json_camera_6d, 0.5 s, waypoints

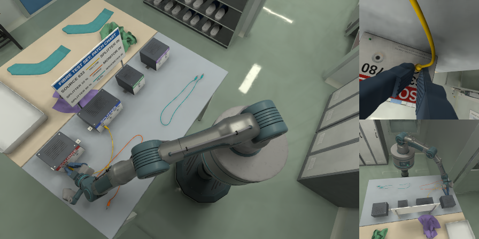R -555 246 968, -79 -23 56, -49 80 -36, 9. Base. Camera 1082, 8 -38 -92
{"arm": {"position": [-0.555, 0.246, 0.968], "rotation": [0.365, 0.560, 0.744, -0.485, 0.796, -0.362], "gripper": 0.009}, "base": [0.000, 0.000, 0.000]}

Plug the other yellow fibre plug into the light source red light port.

{"arm": {"position": [-0.563, 0.240, 0.967], "rotation": [0.308, 0.547, 0.778, -0.487, 0.793, -0.365], "gripper": 0.003}, "base": [0.000, 0.000, 0.000]}
